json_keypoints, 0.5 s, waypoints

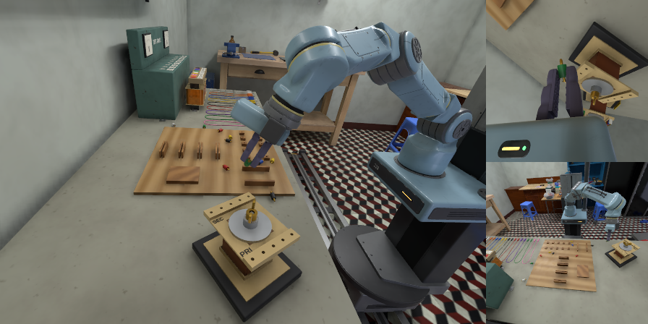R 741 314 156, 40 -1 -92, -87 31 -38, 10. Base. Camera 809 697 377, -11 -85 -51, -99 7 9
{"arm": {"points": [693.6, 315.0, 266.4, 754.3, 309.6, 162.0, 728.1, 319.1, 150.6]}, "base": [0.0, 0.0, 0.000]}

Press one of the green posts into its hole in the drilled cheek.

{"arm": {"points": [743.7, 265.9, 240.8, 809.8, 314.7, 152.8, 795.4, 328.6, 152.0]}, "base": [0.0, 0.4, 0.000]}
